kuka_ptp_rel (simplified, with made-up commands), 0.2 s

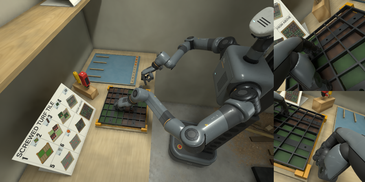R joints 47 51 -57 118 41 -65 80, 565 -29 964, -8 35 -94, 100 4 -7, 0, tips 24 44 81, 23 47 124, 6 44 75, -13 40 67. L joints 56 57 -70 98 40 -59 72, 670 188 913, 1 -2 -100, -100 -10 0, 74, tips 18 -3 124, 28 -94 125, 6 -93 125, -14 -42 57. Torso joints 675. Base. Camera 465 672 1726, 15 -62 -77, -97 -24 0

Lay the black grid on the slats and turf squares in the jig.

L: PTP_REL {A1 -0.13, A2 -0.14, A3 -0.07, A4 -0.19, A5 -0.20, A6 0.16, A7 0.06}
L: GRIP(59.0)
L: SET_thumb({thumb_x 1.5, thumb_y -20.4, thumb_z -7.1})
L: SET_index({index_x -1.0, index_y 11.8, index_z -1.2})
L: SET_middle({middle_x 0.0, middle_y 11.0, middle_z -3.0})
